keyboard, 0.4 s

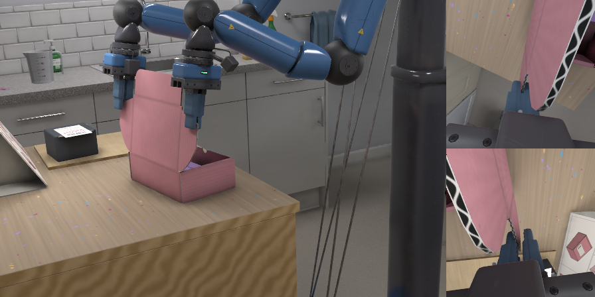R -268 296 1446, -15 98 -11, -77 -19 -61, 11. L -79 295 1209, -14 98 -12, 77 18 61, 2. Base. Camera 484, -2 28 96, 100 5 0

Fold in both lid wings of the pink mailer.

R> d8 f2 w6 k2 e6 x11 L> d7 f2 w7 q6 j2 x2
